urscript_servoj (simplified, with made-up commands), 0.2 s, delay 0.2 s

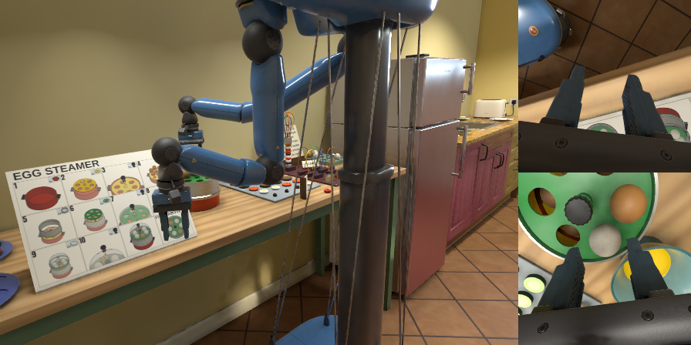R joints -45 52 48 0 -100 83, 523 231 174, 0 0 -100, 61 79 0, 46. L joints 82 -7 121 0 -114 -112, 121 515 81, 0 1 -100, 50 86 1, 41. Torso joints 787. Base. Camera -643 846 446, 75 -61 -25, -64 -76 -5
right: servoj([-0.7888, 0.9101, 0.8390, 0.0010, -1.7492, 1.4458])
right: rq_move(130)
left: servoj([1.4369, -0.1141, 2.1136, 0.0027, -1.9919, -1.9622])
left: rq_move(143)
set_torso([0.787])
set_base([0.000, 0.000, 0.0000])

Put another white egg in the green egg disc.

right: servoj([-0.7845, 0.8976, 0.8656, 0.0034, -1.7612, 1.4419])
left: servoj([1.4353, -0.1221, 2.1270, 0.0023, -1.9940, -1.9608])
set_base([0.006, -0.069, 0.0019])
